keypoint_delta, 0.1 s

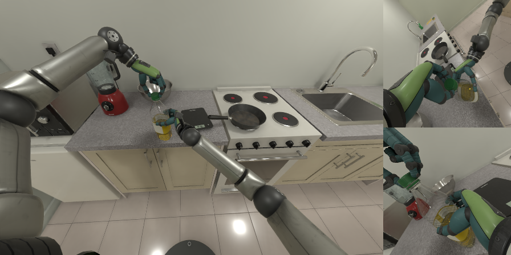R -148 405 508, -90 28 32, 31 -11 95, 67, tips 14 2 125, 21 84 126, 4 84 125, -13 82 122, -27 83 109. L -161 272 507, 1 100 1, -99 1 -11, 27, tips 16 -26 124, 24 -70 126, 6 -66 125, -10 -41 56, -22 -42 51. Camera 547, 0 68 73, 100 0 0

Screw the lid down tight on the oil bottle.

R501500501505498513496503485t502519500i499491500m500497500r500498500l500500500 L501500500512499505483500494t503463484i497522493m500516493r500498499l500500500
